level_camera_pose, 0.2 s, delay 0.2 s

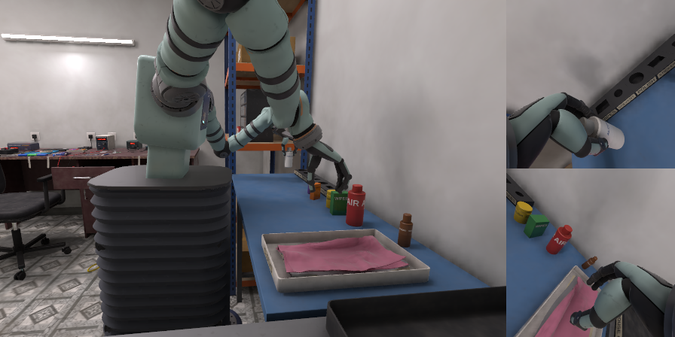R 170 157 588, 0 100 0, 100 0 8, 49, tips 12 9 104, 18 70 105, 4 70 105. L 175 166 1242, -1 100 0, -96 0 -27, 29, tips 13 -16 104, 18 -58 105, 3 -58 105. Base. Camera 308, 0 19 98, 100 -1 0
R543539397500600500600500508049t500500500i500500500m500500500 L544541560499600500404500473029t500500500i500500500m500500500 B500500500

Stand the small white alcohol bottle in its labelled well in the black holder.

L556544573500600501404500471014t501486497i499509498m500505498
